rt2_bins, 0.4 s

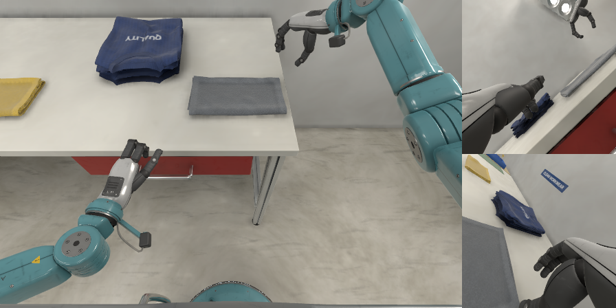R 722 -159 952, 17 15 -97, 69 68 23, 50, tips 15 15 124, 22 80 126, 4 79 126. L 439 215 825, 68 -6 -73, -73 7 -68, 0, tips 65 -95 80, 23 -81 105, 4 -84 111. Base. Head 0 56. Camera 160 0 1298, 56 0 -83, 0 -100 0

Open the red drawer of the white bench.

0 131 127 130 130 127 141 114 128 127 128 128 129 128 128 129 128 122 132 100 126 109 136 255 128 128 128 128 128 128 128 128 128 128 128 128 128 128
